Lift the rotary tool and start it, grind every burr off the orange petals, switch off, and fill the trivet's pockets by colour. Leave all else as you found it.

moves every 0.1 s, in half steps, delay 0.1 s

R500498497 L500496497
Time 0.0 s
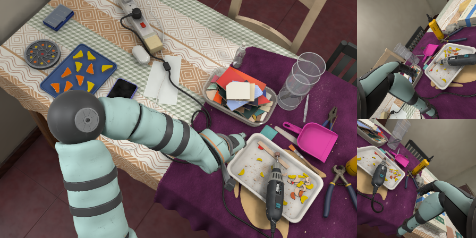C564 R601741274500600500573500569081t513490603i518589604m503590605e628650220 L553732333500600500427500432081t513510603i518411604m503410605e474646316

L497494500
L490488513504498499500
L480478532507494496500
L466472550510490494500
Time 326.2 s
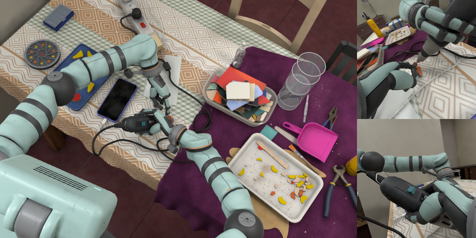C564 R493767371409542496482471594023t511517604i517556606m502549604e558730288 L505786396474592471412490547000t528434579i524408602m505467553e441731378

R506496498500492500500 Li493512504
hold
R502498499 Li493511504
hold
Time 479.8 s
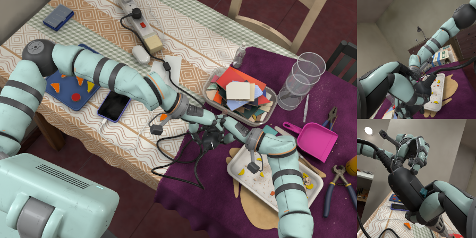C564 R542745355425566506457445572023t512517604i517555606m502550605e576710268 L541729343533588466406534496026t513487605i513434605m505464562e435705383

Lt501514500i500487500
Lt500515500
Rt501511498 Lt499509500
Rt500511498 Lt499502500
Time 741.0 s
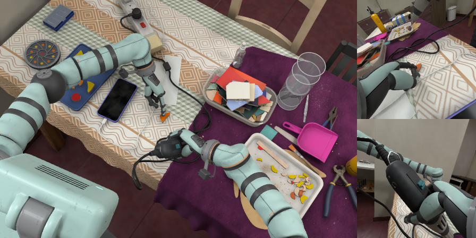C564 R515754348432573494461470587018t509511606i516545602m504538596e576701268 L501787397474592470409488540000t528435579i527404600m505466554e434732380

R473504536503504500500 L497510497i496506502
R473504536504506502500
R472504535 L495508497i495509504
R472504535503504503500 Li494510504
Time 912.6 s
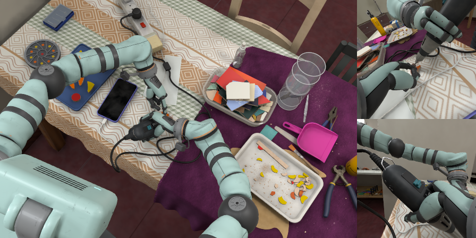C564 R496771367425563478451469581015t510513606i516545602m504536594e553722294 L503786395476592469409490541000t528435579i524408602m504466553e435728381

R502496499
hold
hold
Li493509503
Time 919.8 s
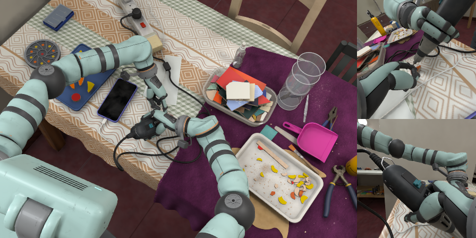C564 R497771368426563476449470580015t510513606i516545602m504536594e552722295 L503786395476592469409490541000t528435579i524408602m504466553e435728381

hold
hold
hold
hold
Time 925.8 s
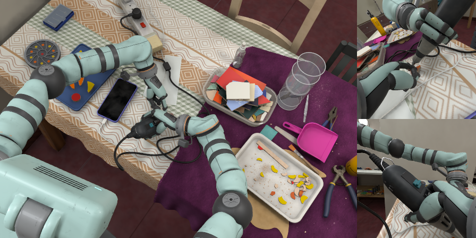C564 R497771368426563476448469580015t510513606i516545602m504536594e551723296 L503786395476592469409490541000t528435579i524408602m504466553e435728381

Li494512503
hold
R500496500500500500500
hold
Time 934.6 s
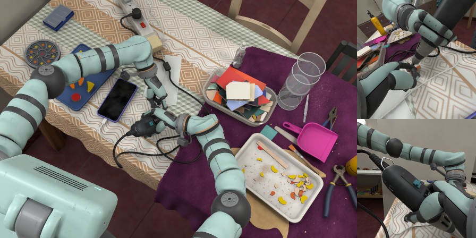C564 R497771370425563477450469581015t510513606i516545602m504536594e550723296 L503786395476592469409490541000t528435579i524408602m504466553e435728381

hold
hold
Li494511503
hold
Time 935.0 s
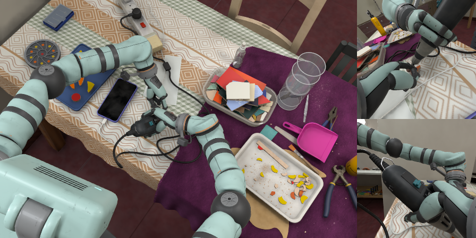C564 R497771370425563477450469581015t510513606i516545602m504536594e550723296 L503786395476592469409490541000t528435579i524408602m504466553e435728381

hold
hold
hold
hold
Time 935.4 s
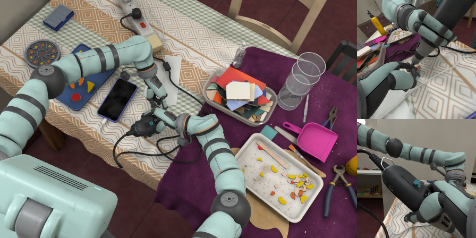C564 R497771370425563477450469581015t510513606i516545602m504536594e550723296 L503786395476592469409490541000t528435579i524408602m504466553e435728381

R500496497
hold
hold
hold
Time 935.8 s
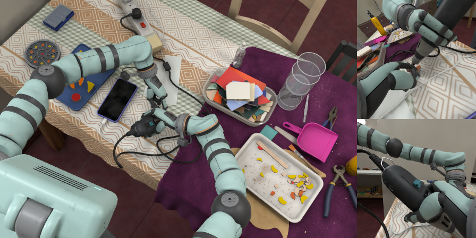C564 R497771370425563477450469581015t510513606i516545602m504536594e550723296 L503786395476592469409490541000t528435579i524408602m504466553e435728381

Li493511502
R500496500
hold
hold
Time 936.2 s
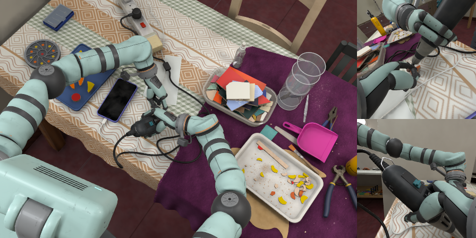C564 R497771370425563477450469581015t510513606i516545602m504536594e550723296 L503786395476592469409490541000t528435579i524408602m504466553e435728381

Li493512503
hold
hold
hold
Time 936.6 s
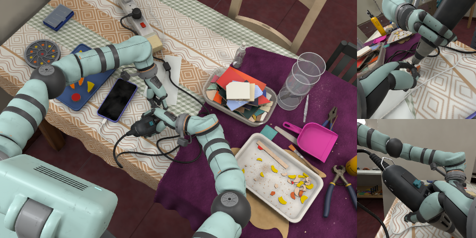C564 R497771370425563477450469581015t510513606i516545602m504536594e550723296 L503786395476592469409490541000t528435579i524408601m504466553e435728381

R500496500
Li494512504
hold
hold
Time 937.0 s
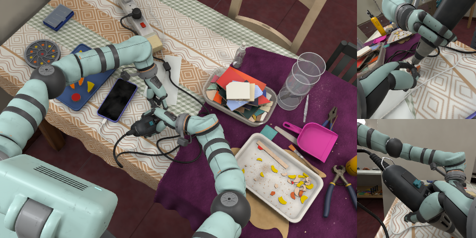C564 R497771370425563477450469581015t510513606i516545602m504536594e550723297 L503786395476592469409490541000t528435579i524408602m504466553e435728381

Li493511503
R502496499
hold
hold
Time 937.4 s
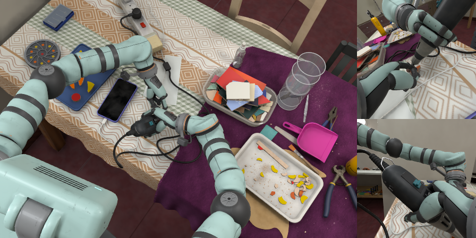C564 R497771370425563477450469581015t510513606i516545602m504536594e550724297 L503786395476592469409490541000t528435579i524408602m504466553e435728381

R500496500
hold
hold
Li494510503
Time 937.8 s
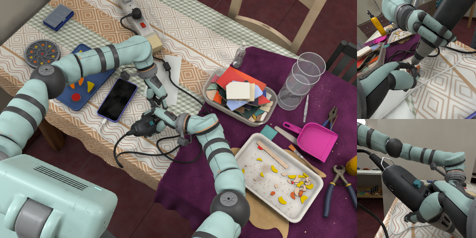C564 R497771370425563477450469581015t510513606i516545602m504536594e549724297 L503786395476592469409490541000t528435579i524408602m504466553e435728381

R503496500
hold
hold
R502494499
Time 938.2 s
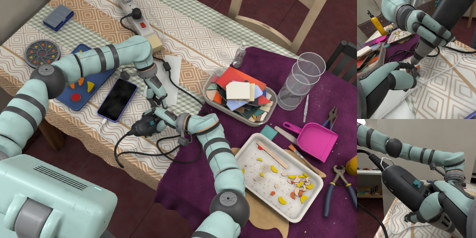C564 R497771370425563477450469581015t510513606i516545602m504536594e549724297 L503786395476592469409490541000t528435579i524408602m504466553e435728381

R506492498
R515488493
R524482485499502498500
R534474469499504498500
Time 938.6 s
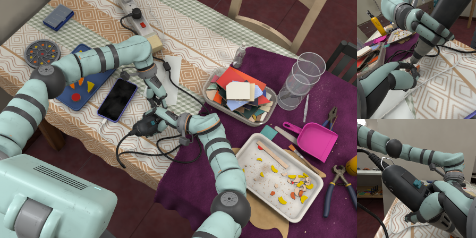C564 R498770370425563477449469581015t509513606i516545602m504536594e550723296 L503786395476592469409490541000t528435579i524408602m504466553e435728381

R542466451497506497500 L496514495
R548462439496508495500 L496504495
R551460430496508495500 L496492495505498509500
R553458426496508495500 L496480495506490508500
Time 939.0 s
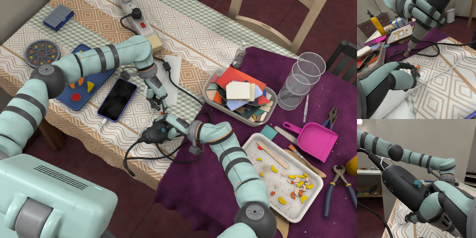C564 R507765360426564480453472584015t509514606i516545602m504536594e564715286 L503786395475592469410490541000t528435579i523408602m504466553e435728381

R550456426496508495500 L498472494510480505500i496508502
R546458427496508495500 L504476492512466505500i502498499
R542460433495508497500 L508486488514452504500i505494498
R534470450496506498500 L511492488515444503500i505492498
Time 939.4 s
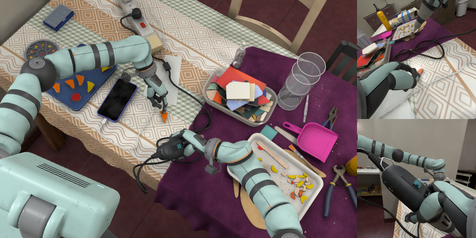C564 R518757345426566484459475587015t509514606i516545602m504536594e576704268 L503782395476593471405484526000t528435579i518417605m504466553e428724384

R521482469 L509494489517442501500i504493498
R511490485499500498500 L511494491516442500500
L512494490516444500500i501498499
L511494488514444501500
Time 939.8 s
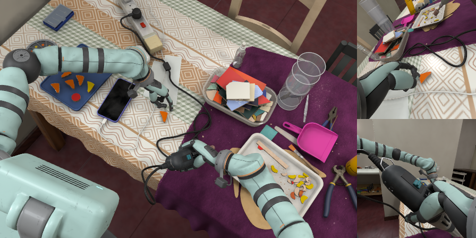C564 R523753338426566485461477589015t509514606i516545602m504536594e579700260 L506781393487596475403482482000t528435579i524408602m504466553e419717385

L511494488514442501500
L511494488515442503500
L511494488515442503500
L512494490516442500500
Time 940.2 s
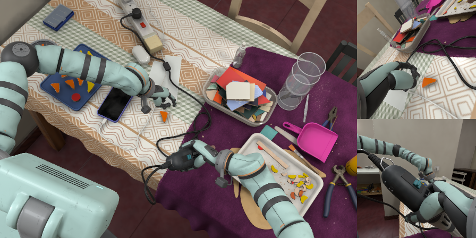C564 R523753338427566485461477589015t509514606i516545602m504536594e579700260 L509780391495598482420485441000t528435579i524408602m504466553e421711386

L512492490516442500500
L512494487517442501500e563494491
L514494488515444503500
L512494490513454502500
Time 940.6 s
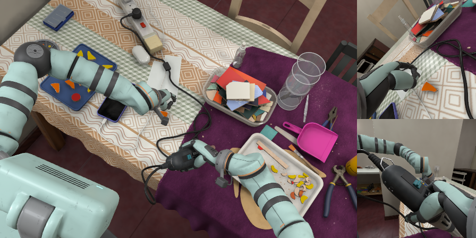C564 R523753338427566485461477589015t509514606i516545602m504536594e579700260 L512780389500600493453494412000t528435579i524408602m504466553e431709385

L508494491508466501500
L500496494506480500500
hold
L499498498
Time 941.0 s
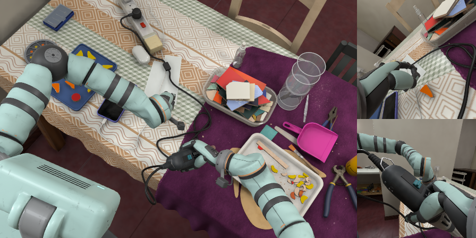C564 R523753338426566485461477589015t509514606i516545602m504536594e579700260 L514779388500600500478500403000t528435579i524408602m504466553e440708382

hold
hold
L506496508500498500500
L516496518500494500500
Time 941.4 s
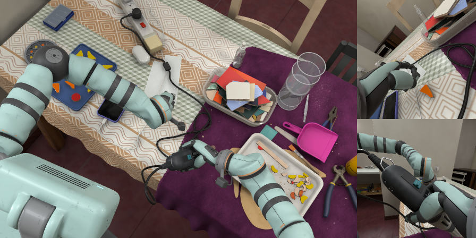C564 R523753338426566485461477589015t509514606i516545602m504536594e579700260 L515779388500600500478500402000t528435579i524408602m504466553e441709382

L527498532500490500500
L535498538500486500500
L530498535500488500500
L521496524502492499500
